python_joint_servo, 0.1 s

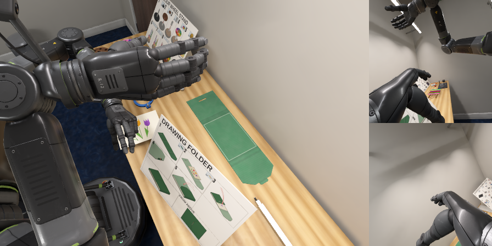R joints 118 46 -58 112 -134 91 -55, 487 -186 660, 82 52 -25, 57 -79 24, 96, tips 15 -12 123, 21 106 124, 4 106 125, -13 107 122, -28 104 102. L joints 84 37 -90 120 -27 5 133, 331 -110 290, -21 -78 -59, -34 63 -70, 96, tips 15 12 123, 24 -105 124, 6 -106 125, -10 -40 66, -21 -39 60. Torso joints 294. Base. Camera 385 -471 885, 22 50 -84, 90 -43 -2
right.servo_j([2.056, 0.801, -1.009, 1.954, -2.335, 1.593, -0.963])
right.gripper.move(0.096)
right.move_thumb(0.015, -0.012, 0.123)
right.move_index(0.021, 0.106, 0.124)
right.move_middle(0.004, 0.106, 0.125)
right.move_ring(-0.013, 0.107, 0.122)
right.move_little(-0.028, 0.104, 0.102)
left.servo_j([1.472, 0.650, -1.573, 2.095, -0.474, 0.092, 2.314])
left.gripper.move(0.096)
left.move_thumb(0.015, 0.012, 0.123)
left.move_index(0.024, -0.105, 0.124)
left.move_middle(0.006, -0.106, 0.125)
left.move_ring(-0.010, -0.040, 0.066)
left.move_little(-0.021, -0.039, 0.060)
torso.move(0.294)
base.move(0.000, 0.000, 0.000)

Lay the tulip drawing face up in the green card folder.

right.servo_j([2.053, 0.803, -1.010, 1.958, -2.336, 1.592, -0.961])
left.servo_j([1.489, 0.564, -1.616, 2.099, -0.787, 0.386, 2.445])
left.move_index(0.023, -0.106, 0.124)
left.move_ring(-0.011, -0.041, 0.067)
torso.move(0.295)
